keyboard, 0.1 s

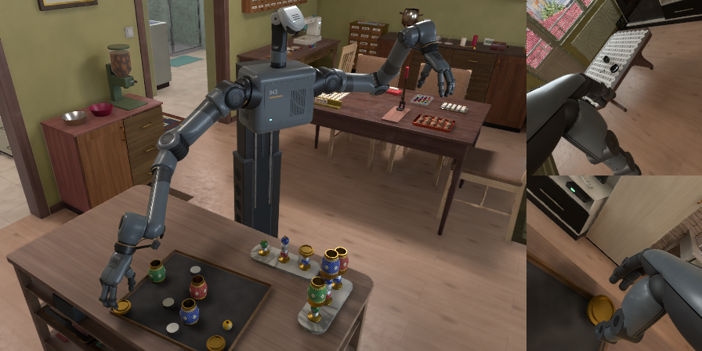R -417 943 921, 1 100 0, -45 0 -89, 62, tips 17 8 123, 27 86 125, 6 86 124, -13 40 67. L 652 465 1533, 0 100 0, -49 0 87, 96, tips 17 13 122, 29 -106 123, 6 -107 125, -18 -107 121. Camera 1020, 1 49 87, 100 -2 0

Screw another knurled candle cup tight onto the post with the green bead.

R> a1 f1
